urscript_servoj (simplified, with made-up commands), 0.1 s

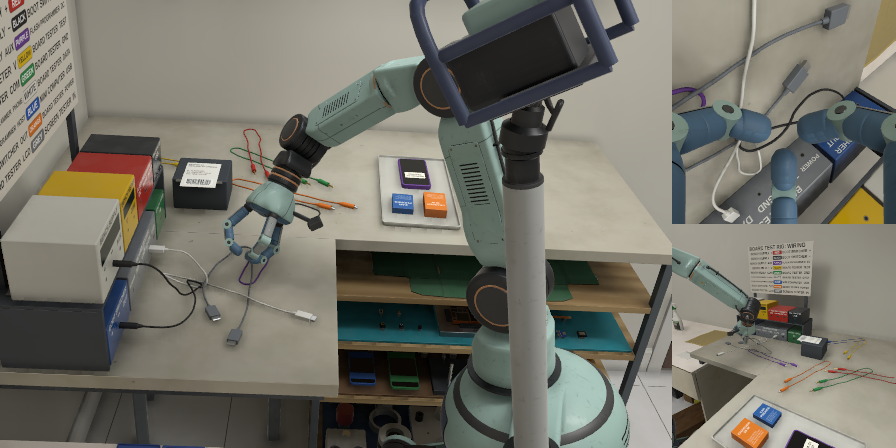R joints 17 6 112 54 64 -111, 440 51 926, 20 66 -73, 39 63 67, 20, tips 0 -18 133, 16 9 132, -16 9 132. Torso joints 114. Base. Camera -29 1102 1683, 24 -83 -51, -95 -31 6
servoj([0.2901, 0.1070, 1.9627, 0.9510, 1.1088, -1.9296])
rq_move(219)
set_thumb([0.000, -0.018, 0.133])
set_index([0.016, 0.009, 0.132])
set_middle([-0.016, 0.009, 0.132])
set_torso([0.114])
set_base([0.000, 0.000, 0.0000])

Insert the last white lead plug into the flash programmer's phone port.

servoj([0.2179, 0.1426, 1.8341, 0.7058, 1.2471, -1.9356])
rq_move(218)
set_middle([-0.016, 0.010, 0.133])
